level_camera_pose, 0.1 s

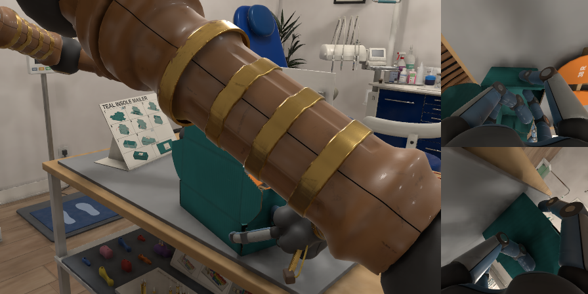R 110 429 806, -49 45 74, -25 -89 38, 87, tips 0 33 115, 78 0 179, 0 140 161, -73 0 179. L -35 411 1039, 2 99 -16, 22 16 96, 42, tips 0 27 179, -26 0 113, 0 -34 179, -39 2 179. Base. Camera 1308, 1 29 96, 100 -3 0
R527607451451545574475411538087t500500500i500500500m500500500r500500500 L491603510502599484522516596042t500500500i500500500m500500500r500500500 B500500500

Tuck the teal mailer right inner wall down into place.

R527607451451546574475411538087t500499500i497499500r505500500 L491605510493600497522504597042i500500501r510494498
